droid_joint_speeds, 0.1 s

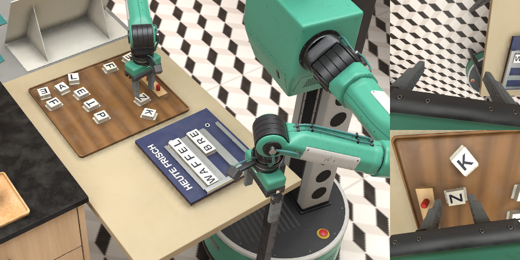R joints 76 42 -82 118 -100 93 -34, 492 -150 59, 0 1 -100, 95 32 0, 49. L joints 141 84 -123 107 100 -106 23, 453 529 252, -1 0 -100, 0 -100 0, 110. Torso joints 583. Base. Camera 1032 1349 1421, -32 -65 -69, -91 40 4

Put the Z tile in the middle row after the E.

[0.00, 0.00, -0.01, -0.01, 0.00, 0.01, -0.05, 0.56, 0.00, 0.00, 0.00, 0.00, 0.00, 0.00, 0.00, 0.00, 0.000, 0.000, 0.000, 0.00]
